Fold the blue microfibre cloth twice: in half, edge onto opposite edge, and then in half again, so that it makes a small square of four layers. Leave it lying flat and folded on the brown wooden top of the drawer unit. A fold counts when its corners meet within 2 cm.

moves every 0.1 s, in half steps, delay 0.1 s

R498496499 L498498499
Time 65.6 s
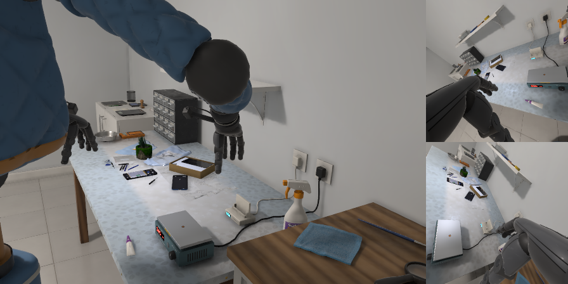C518 R513583474500600500528500596096t517487622i529606624m506607625r482607621e505512376 L411581479500600500473500404096t517513622i529394624m506393625r482393621e328541475

R507492494500506500500t500506502i499494501m500494500r501494500 L498494500
R521484491500516500500t500511502i499489501m500488500r501488500 L499490502
R534476488500524500500t500512501i499489501m500488500r501488500 L499486504
R547468483500532500500t500512500i499488500m500488500r501489500 L500482508
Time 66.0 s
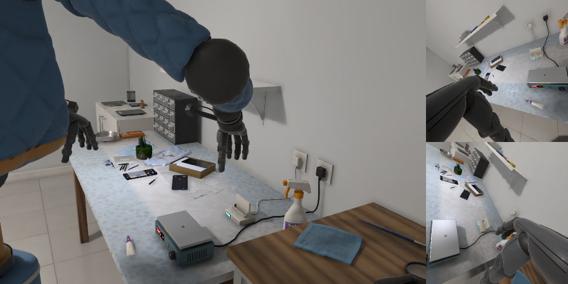C518 R518580472500600500538500593083t517497624i528596625m506597625r483596621e505511374 L412580480500600500472500404096t517513622i529394624m506393625r482393621e329541476

R553466481500536500500t500510500i499488500m500488500r501488500 L500480510
R553466481500536500500t500511500i499489500m500488500r501488500 L500480508
R555464481500538500500t500513500i499489500m500488500r501488500 L500480508
R555464481498538500500t500511500i499488500m500488500r501488500 L500480510
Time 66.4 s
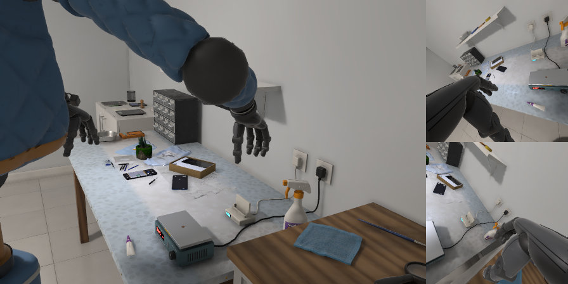C518 R531573468499600500563500578056t517510624i527582625m506582625r484582621e504511372 L412576482500600500472500404096t517513622i529394624m506393625r482393621e330540477

R553466481498536500500t500510500i499488500m500488500r501488500 L500482510
R553464481500536500500t500509500i499495500m500495500r500495500 L500482510
R553464481500536500500t500508500i500495500m500495500r500495500 L500480508
R553466481500536498500t500503499i500495499 L500480508
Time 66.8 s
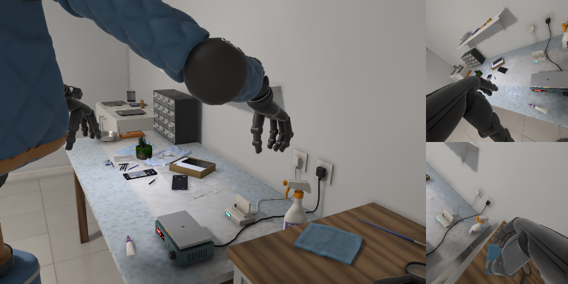C518 R544566464498600500582502557034t517522624i526572625m506572625r485572621e504511374 L413572485500600500473500404096t517513622i529394624m506393625r482393621e331539479

R555466481500538498500t501516496i499487497m500492498 L500480510
R555464481500538500500t500503499i500498499m500499499 L500480510
R553464481498536500500t501513497i500494499m500497499e516486523 L500480508
R553464481498536500500t499494502i501506502m500502501e518482525 L500480508
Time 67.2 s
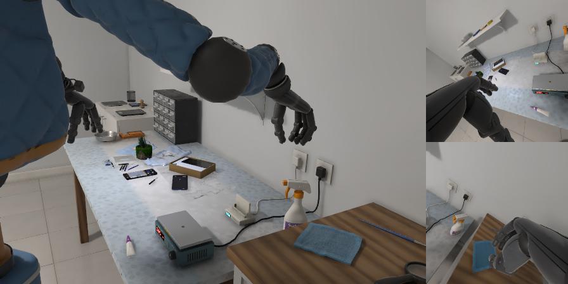C518 R557559460498600500595502532019t517531622i525564623m506568624r485570621e507510378 L414568487500600500472500404096t517513622i529394624m506393625r482393621e332538481

R553464481500536500500 L500480510
R553464481500536500500 L500482510
R553464481500536500500 L500482508e507488513
R553466479500536500500t500498500 L500480508
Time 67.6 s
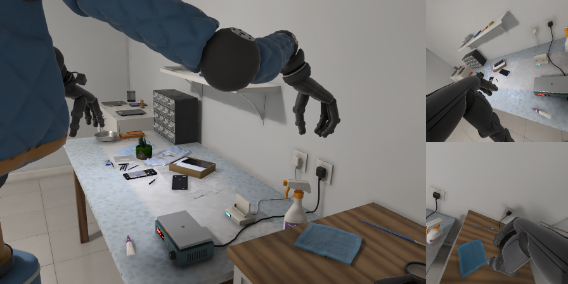C518 R569552456497600501600503504027t517526624i525569625m506569624r485570621e510507384 L415564490500600500472500404096t517513622i529394624m506393625r482393621e333536483

R553464481498536499500 L500480510
R553464481498536499500 L500480508
R553464481500538500500 L498482509
R553464479500538500500 L500480508
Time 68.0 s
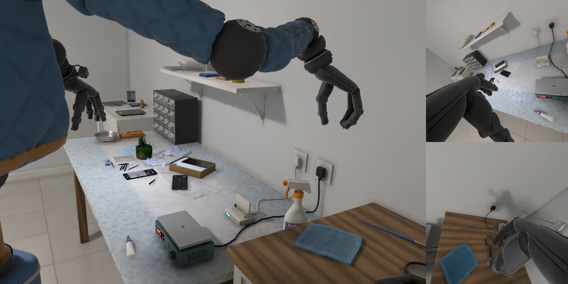C518 R582544453497600501597503475028t517524623i525569625m506569624r485570621e513503394 L415560492500600500473500404096t517513622i529394624m506393625r482393621e334534484

R549466480500534500500 L500480508
R545468483500532500500 L500482508
R538472487500528498500 L499486506
R528478489500520498500 L499488504
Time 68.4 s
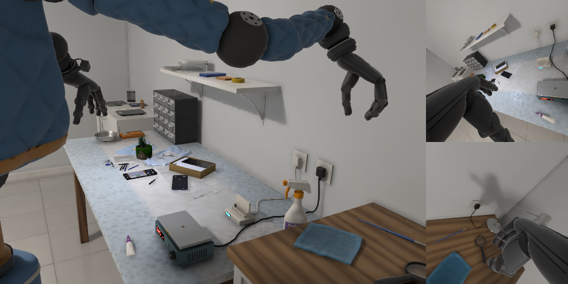C518 R593538449497600502587504452028t517524623i525569625m506569624r485570621e515499406 L416557494500600500472500404096t517513622i529394624m506393625r482393621e335533486

R515486492500512500500
R503490495 L496494499
R497494497500500498500
hold
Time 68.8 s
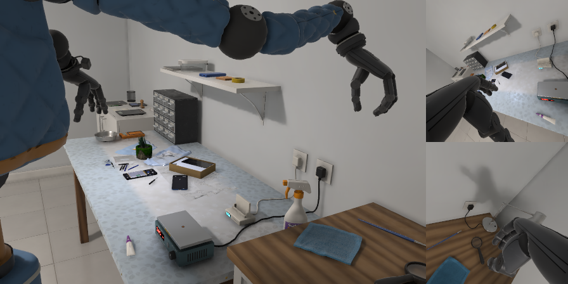C518 R596537448497600502585504447028t517524623i525569625m506569624r485570621e515497410 L416556495500600500473500404096t517513622i529394624m506393625r482393621e335532486

L498498499
hold
hold
R493494496 L495496497
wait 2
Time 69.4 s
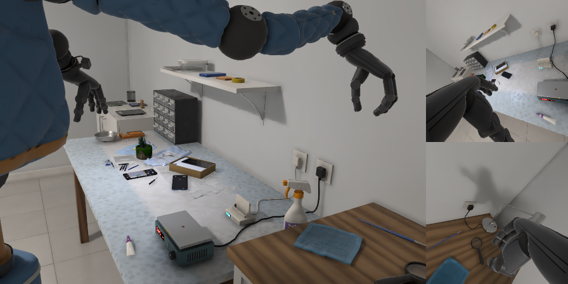C518 R596537448497600502585503447028t517524623i525569625m506569624r485570621e515498409 L416556495500600500472500404096t517513622i529394623m506393625r482393621e335532486

hold
hold
R496498499 L498500499
R495504497e499510506 L498506499e502516491
R495512497e499520506 L496514499e505530485
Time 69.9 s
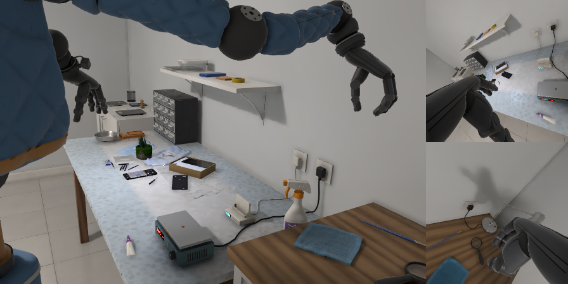C518 R596537448497600502585503447028t517524623i525569625m506569624r485570621e515498409 L416557495500600500472500404096t517513622i529394623m506393625r482393621e335534485

R495520497e498528509 L495522497e505538485
R496526499e498534509 L498526499e505542485
R496534499e498540509 L498534499e505548485
R495540497e497544507 L498542499e503552485
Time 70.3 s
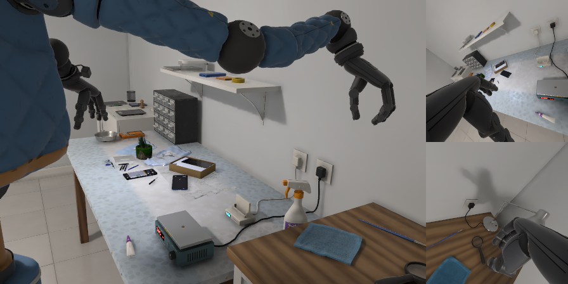C518 R596544448497600502585503447028t517524623i525569625m506569624r485570621e514506410 L416564495500600500472500404096t517513622i529394623m506393625r482393621e336543482

R495546497e497548507 L498548499e502554483
R495544497e498548509 L498546499e502552483
R495540497e498544509 L497542497e503548487
R496536499e499540506 L496538499e504544491
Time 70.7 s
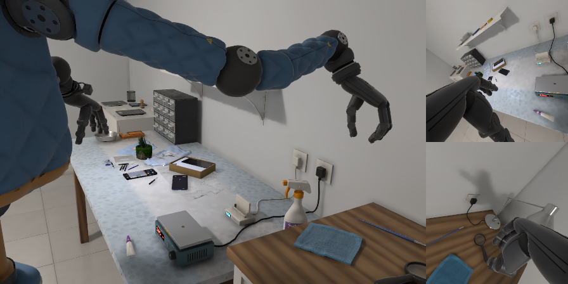C518 R595555448497600502585504447028t517524623i525569625m506569624r485570621e514517411 L416574495500600500472500404096t517513622i529394623m506393625r482393621e336555478

R496536499e499540506 L496536499e504546491
R495536497e499542506 L498536499e504546491
R495534497e499540506 L498536499e504544493
R498536499e499540506 L498538499e504544493
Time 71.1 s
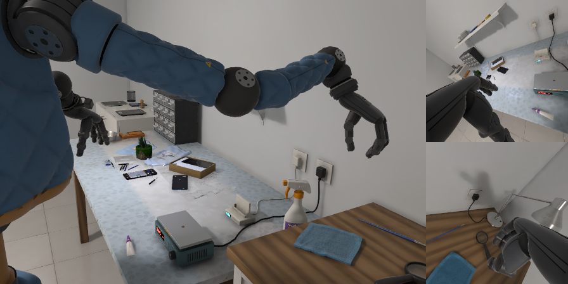C518 R595564448497600502585504447028t517524623i525569625m506569624r485570621e514526411 L416583495500600500472500404096t517513622i529394623m506393625r482393621e336565476

R498534499e499540506 L498536499e504544493
R495536497e499542506 L498538499e504544493
R495536497e499540504 L497536497e503544493
R496536499e499540506 L497536497e504544493
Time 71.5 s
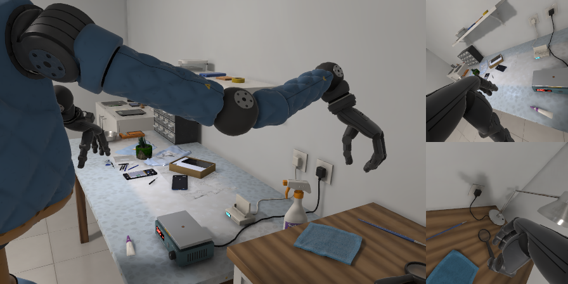C518 R595573448497600502585504447028t517524623i525569625m506569624r485570621e514536412 L416592495500600500472500404096t517513622i529394623m506393625r482393621e336575474

R498532499e501540506 L498534499e505544495
R496536499e499542506 L498538499e504546493
R495536497e499542504 L496540499e503544493
R495536497e499540504 L496538499e503542495
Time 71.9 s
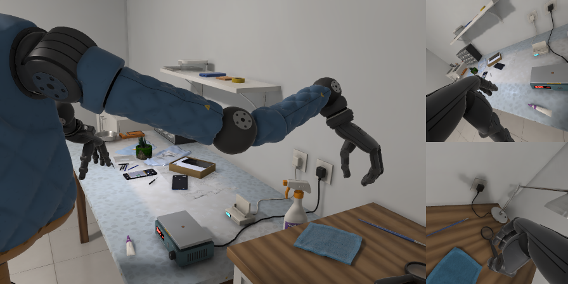C518 R595582448497600502585504447028t517524623i525569625m506569624r485570621e514546412 L416601495500600500472500404096t517513622i529394623m506393625r482393621e337586473

R497534497e501538506 L498534499e505542495
R497534497e501540506 L498534499e507542494
R496536499e499542506 L498538499e504544493
R496536499e501542506 L498538499e504544493
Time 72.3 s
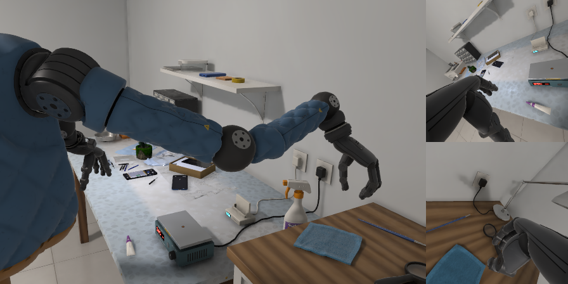C518 R595591448497600502585503447028t517524623i525569625m506569624r485570621e514555412 L416610495500600500472500404096t517513622i529394623m506393625r482393621e337595471

R496534499e501540504 L498534499e505544495
R497534497e501540504 L498536499e505544495
R497536497e501542506 L498538499e505544495
R496536499e501542506 L498538499e505544495
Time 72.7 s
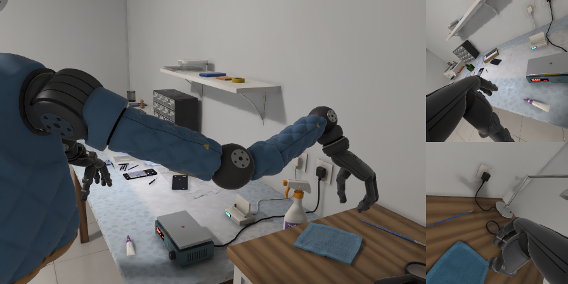C518 R595599448497600502585504447028t517524623i525569625m506569624r485570621e514565412 L416619495500600500472500404096t517513622i529394623m506393625r482393621e338605470

R496534499e501542506 L498536499e506544492
R498536499e501542506 L498536499e506544492
R498538499e501544506 L498538499e506544492
R495534497e501544506 L498536499e506546492
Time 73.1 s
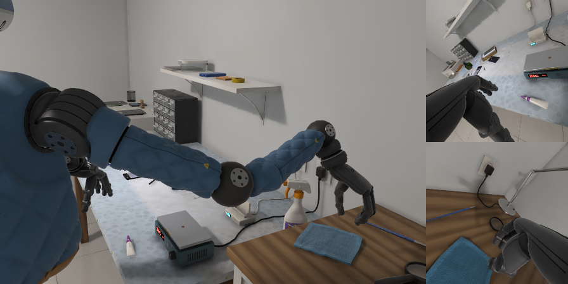C518 R595608448497600502585504447028t517524623i525569625m506569624r485570621e514574413 L416628495500600500473500404096t517513622i529394623m506393625r482393621e339615468

R495536497e499544506 L498536499e506546490
R498534499e501542506 L498536499e506544490
R496532499e502542508 L498534499e508544490
R495528497e501542506 L498530499e510544489
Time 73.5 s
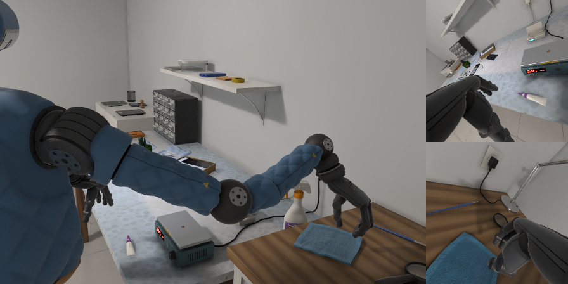C518 R595617448497600502585503447028t517524623i525569625m506569624r485570621e514585413 L416636495500600500472500404096t517513622i529394623m506393625r482393621e340626466

R497524497e502540508 L498524499e512542491
R498516499e502530508 L498518499e512532489
R496508499e500518508 L498510499e509520486
Re499508506 Le505508486
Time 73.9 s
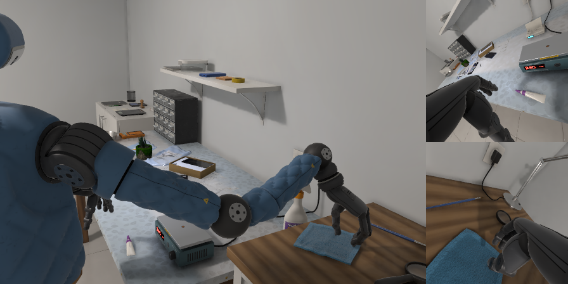C518 R595621448497600502585503447028t517524623i525569625m506569624r485570621e514592414 L416641495500600500472500404096t517513622i529394623m506393625r482393621e342633463

hold
hold
hold
R516508500
R533518502
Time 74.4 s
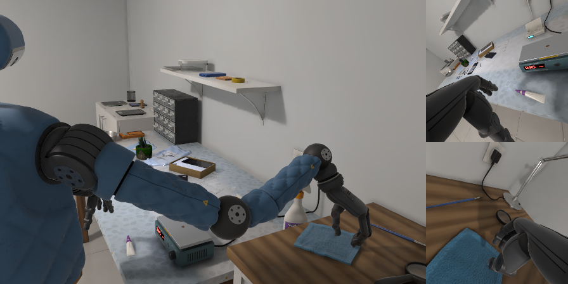C518 R596622448497600502585503447028t517524623i525569625m506569624r485570621e514591415 L416641495500600500472500404096t517513622i529394623m506393625r482393621e342633462

R527528502500502500500
R512538499
R504532499
R500518498
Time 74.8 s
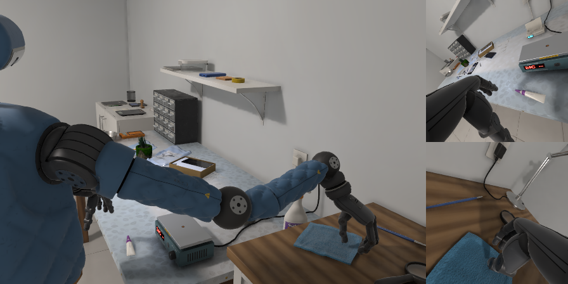C518 R601629448496600502584504446028t517524623i525569625m506569624r485570621e514589420 L416641495500600500472500404096t517513622i529394623m506393625r482393621e342633462

R496506499
R496504499
hold
Rt501501500i500501500
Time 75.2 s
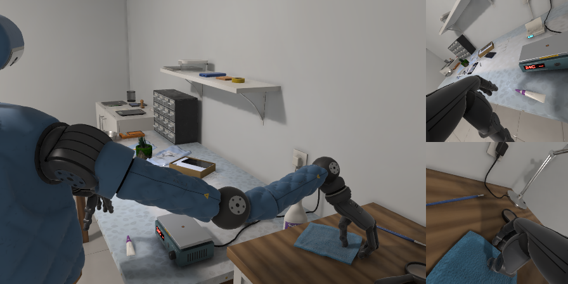C518 R602630449497600502584503446028t516524623i525568625m506569624r485570621e514589420 L416641495500600500472500404096t517513622i529394623m506393625r482393621e342633462

Rt501503500i500497500m500498500r500497500
R494504499t500505500i500495500m500495500r500494500
R492504500
R490504502t500505500i499494500m500495500r501494500
Rt500505500i499494500m500495500r501494500
R492506500t501505500i499494500m500495500r501494500 L498498499
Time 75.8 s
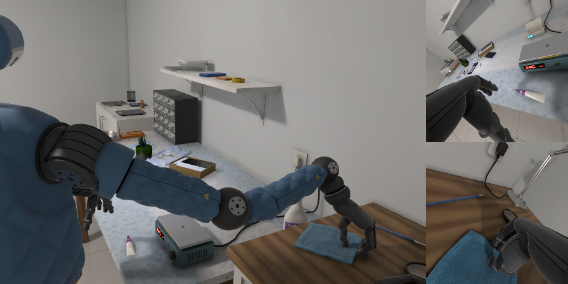C518 R601630449497600502584504446019t516528624i525563625m506563624r486563621e514590420 L416641495500600500472500404096t517513622i529394623m506393625r482393621e342633462

R490506500t501505500i499493500m500495500r501494500
R490506500t501506500i499494500m500495500r501494500
R492506500t500505500i499493499m500495500r501494500
R492508500t500506500i499492499m500495500r501494499
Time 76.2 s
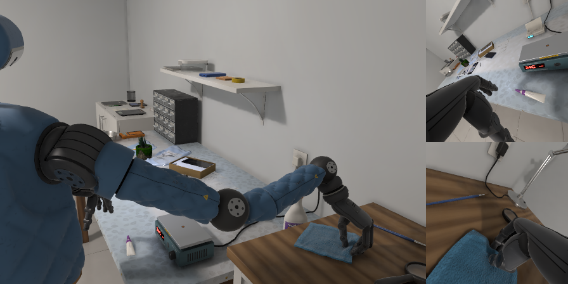C518 R600630450497600502584504446008t517532624i524556626m506557625r487555621e514591419 L415641495500600500472500404096t517513622i529394623m506393625r482393621e342633462

Rt500507500i499493499m500495500r501494499
R494508499t500502500i499493499m500495500r500495500
R494508499i500496499m500494500
Rt501506498i500495498m500498499
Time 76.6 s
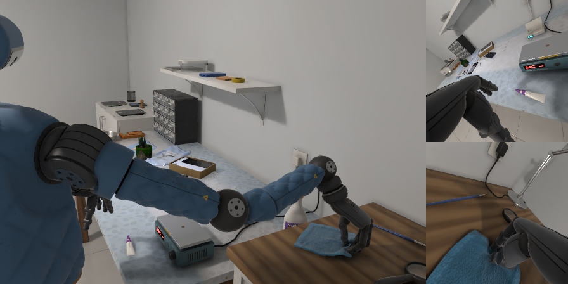C518 R600630450497600502584503446003t516534625i524553626m506553625r487549621e514591419 L416641495500600500472500404096t517513622i529394623m506393625r482393621e342633462

R492508500t501513497i499492497m500498498
Rt502518495i499489496m500497497
Rt503521493i499487495m500495497
hold
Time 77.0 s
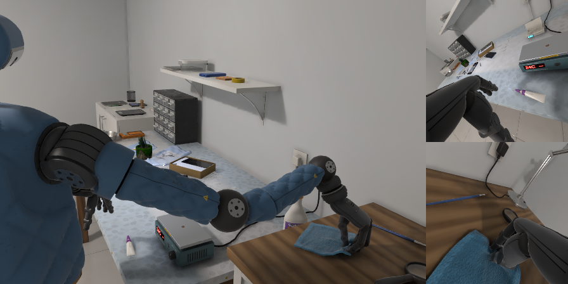C518 R600630450497600502584504446001t516536624i524553626m506553625r487548621e514591419 L415641495500600500472500404096t517513622i529394623m506393625r482393621e342633462

R495506497
R491492498497500497500
R484474502494500491500
R477462507493500489500
R470458513493500489500
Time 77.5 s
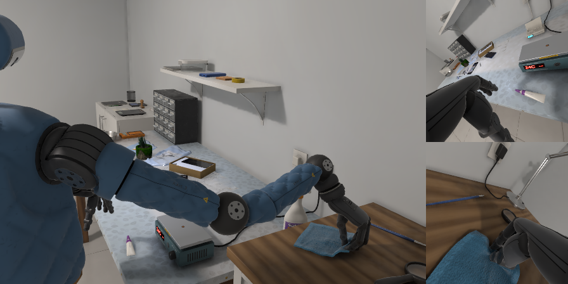C518 R598627451501600499584499446000t516536624i524553626m506553625r487548621e513593417 L416641495500600500472500404096t517513622i529394623m506393625r482393621e342633462

R461464517493498489500
R456472521493498489500
R454482523493500489500
R453490525493500489500
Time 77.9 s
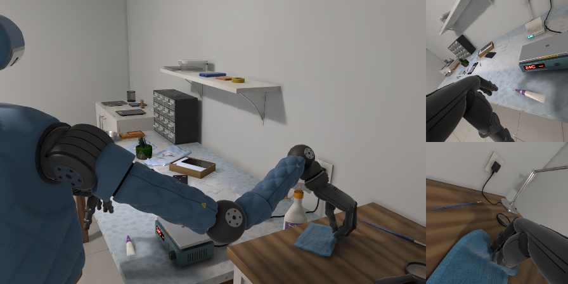C518 R590620455510599494584489447000t516536624i524553626m506553625r487548621e511597415 L416641495500600500472500404096t517513622i529394623m506393625r482393621e342633462

R452498523493500489500
R454504521491500490500
R459512520494500491500
R469516516494500491500
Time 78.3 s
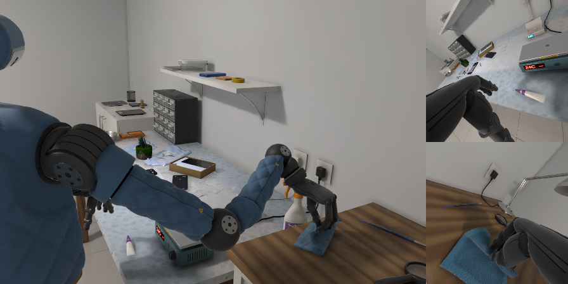C518 R580621460518598489583479448000t516537624i524553626m506553625r487548621e508602416 L416641495500600500472500404096t517513622i529394623m506393625r482393621e342633462

R479512509
R488504503497500497500
R494500499500500498500
hold
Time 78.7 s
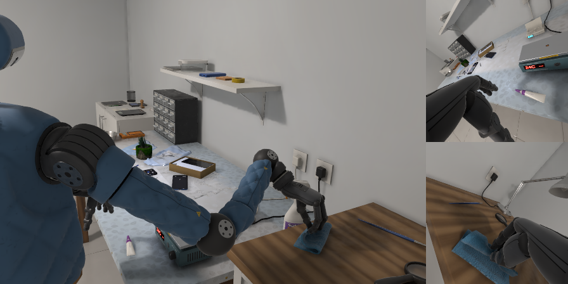C518 R577624462522596486582474449000t516537624i524553626m506553625r487548621e507604416 L416641495500600500472500404096t517513622i529394623m506393625r482393621e342633462

hold
R496502499
R493508497
R493510497
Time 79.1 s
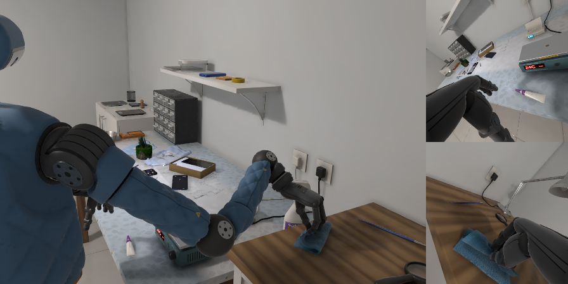C518 R577625462522597486582474449000t516537624i524553626m506553625r487548621e506605415 L416641495500600500472500404096t517513622i529394623m506393625r482393621e342633462

R495508497
R496504499t502511496i499493497m500499498r500505500
Rt501498499i501509501m500509500r499510500
R496496499t501489499i501514499m500513499r498519500
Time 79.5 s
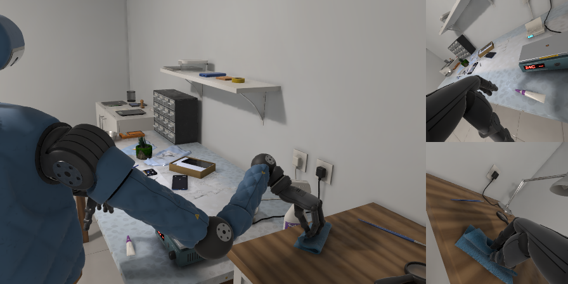C518 R576627462522597486582474449003t516537624i524555626m506556625r487552621e506606415 L416641495500600500472500404096t517513622i529394623m506393625r482393621e342633462

R496496499t501487500i502516500m500515500r499514500
Ri501511498m500509500
Rt500495500i500504499r499506500
Rt500499500
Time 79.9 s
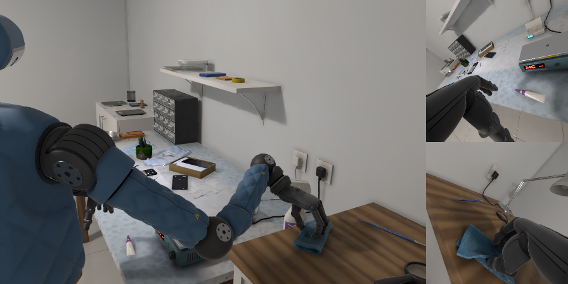C518 R576627462522597486582474449029t517524623i526570624m506569625r486566621e505606415 L416641495500600500472500404096t517513622i529394623m506393625r482393621e342633462

hold
hold
R490492502
R485486506
R479482509503494505500
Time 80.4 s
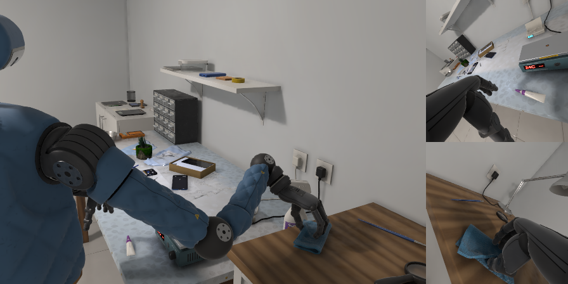C518 R575626463522597486582474449029t517524623i526569624m506569625r485569621e505606416 L416641495500600500472500404096t517513622i529394623m506393625r482393621e342633462

R478480511506488509500e504494493
R479478509505482511500
R481476508505476511500t500498500i500502500m500502500r500502500
R483482508502474510500
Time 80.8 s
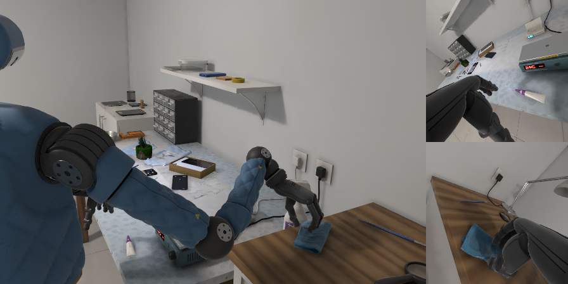C518 R571622466516598492589482458029t517524623i526569624m506569625r485569621e506605413 L416641495500600500472500404096t517513622i529394623m506393625r482393621e342633462

R491484506499476506500
R500484508497472507500
R506484509497466507500
R511486510497464507500
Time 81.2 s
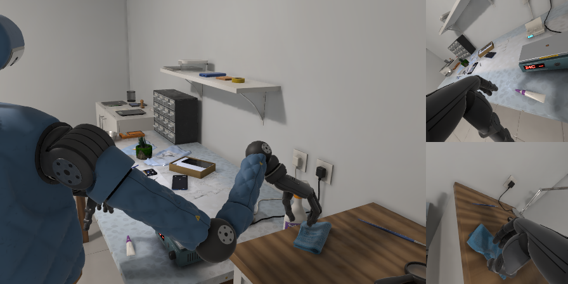C518 R570620468512599494597487478032t517523623i526571624m506571625r485571621e508603409 L416641495500600500472500404096t517513622i529394623m506393625r482393621e342633462

R514488509497464507500
R516492509496464507500
R518494508496464507500
R518494508497464507500
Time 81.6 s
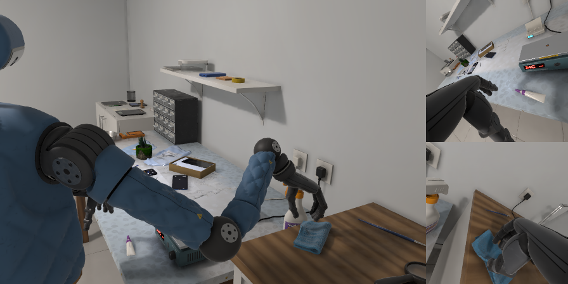C518 R573618470508599494600492506032t517523623i526571624m506571625r485571621e510600406 L416641495500600500472500404096t517513622i529394623m506393625r482393621e342633462

R518494508497464507500
R518494508497464507500
R518496508497464507500
R518498508497464505500
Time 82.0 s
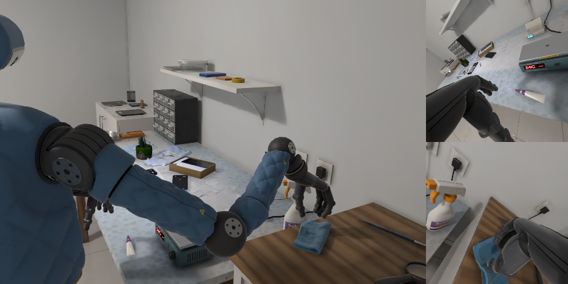C518 R578618473504600493594499534032t517523623i526571624m506571625r485571621e512595406 L416641495500600500472500404096t517513622i529394623m506393625r482393621e342633462

R516500509497464505500
R516498507497464507500
R518500506497464507500
R516502509497464507500
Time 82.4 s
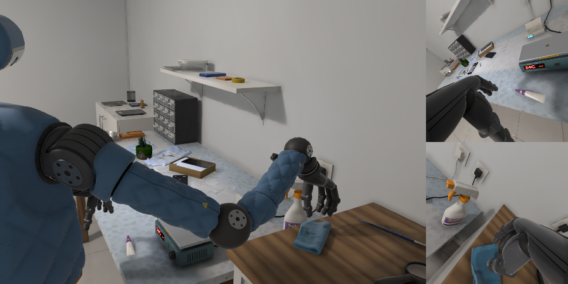C518 R582619474501600491581505559032t517523623i526571624m506571625r485571621e515591408 L416641495500600500472500404096t517513622i529394623m506393625r482393621e342633462

R514502509496464507500
R514504507497466505500
R512504507497470505500
R505504505497476505500
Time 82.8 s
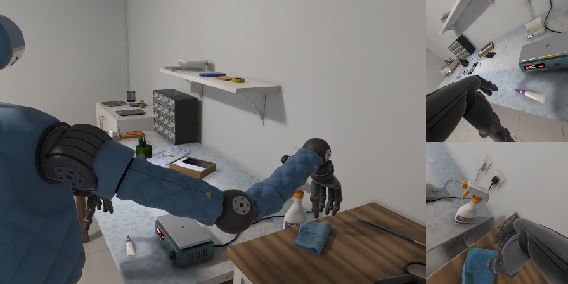C518 R587620477499599488562510578032t517523623i526571624m506571625r485571621e516586415 L416641495500600500472500404096t517513622i529394623m506393625r482393621e342633462

R501502504499484502500
R500500500500492500500
R498498499500496500500
hold
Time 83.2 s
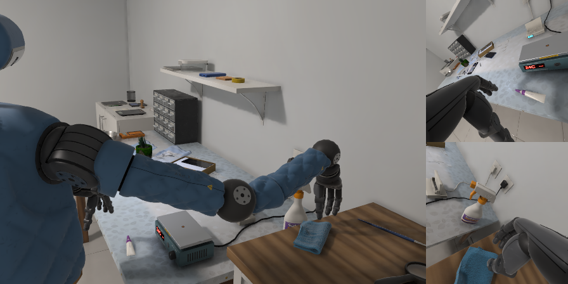C518 R588621477498599487553512584032t517523623i526571624m506571625r485571621e517584418 L416641495500600500472500404096t517513622i529394623m506393625r482393621e342633462

hold
hold
R479502499507498494500
R465508498514494491500
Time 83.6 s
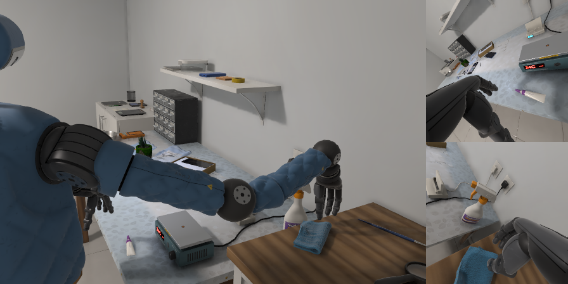C518 R586622478500599489552510585032t517523623i526571624m506571625r485571621e516586416 L416641495500600500472500404096t517513622i529394623m506393625r482393621e342633462

R466520496517494492500
R477526497515494492500
R487522499
R496512499
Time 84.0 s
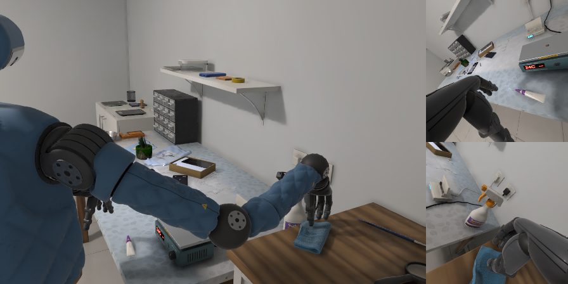C518 R581627478505600498549499587032t517523623i526571624m506571625r485571621e513594406 L416641495500600500472500404096t517513622i529394623m506393625r482393621e342633462

R503502497502500500500
R508498498
R510496498
R512496497
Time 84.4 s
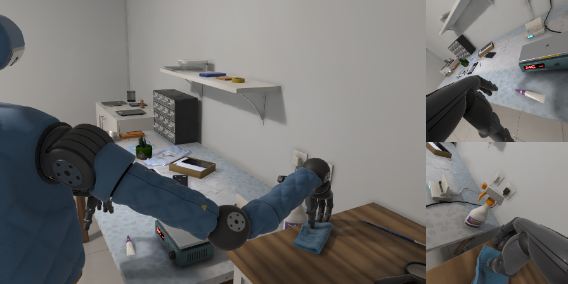C518 R583628478505600499549498587032t517523623i526571624m506571625r485571621e513594408 L416641495500600500472500404096t517513622i529394623m506393625r482393621e342633462

R512496497
R510494498498500500500
R506486499494500501500
R502480501491500504500
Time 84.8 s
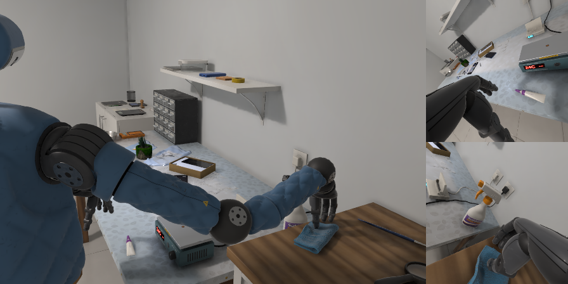C518 R586627478504600497549501587032t517523623i526571624m506571625r485571621e514591411 L416641495500600500472500404096t517513622i529394623m506393625r482393621e342633462

R502478501489500507500
R502482500491500504500
R500488498495500503500
R497492497
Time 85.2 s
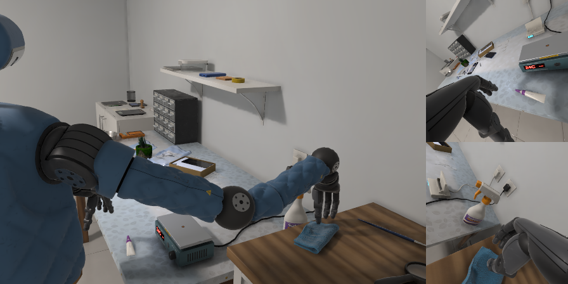C518 R587625478500600490548508587032t517523623i526571624m506571625r485571621e516586416 L416641495500600500472500404096t517513622i529394623m506393625r482393621e342633462

R498494499498500500500
hold
R496496499
hold
